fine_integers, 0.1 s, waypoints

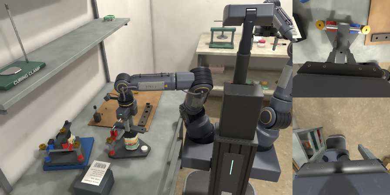R 417 -153 311, 0 0 -100, 0 -100 0, 110. L -206 461 148, 0 0 -100, 99 -13 0, 31. Base. Camera -953 124 799, 81 26 -53, 27 -96 -7
41727,-15310,31135,31414,-1,-16,11000,-20629,46086,14805,23633,20679,26,3138,0,0,0

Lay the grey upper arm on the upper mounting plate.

41708,-15310,31144,31417,0,-15,11000,-20571,46056,13791,23555,20830,64,2209,13,20,1
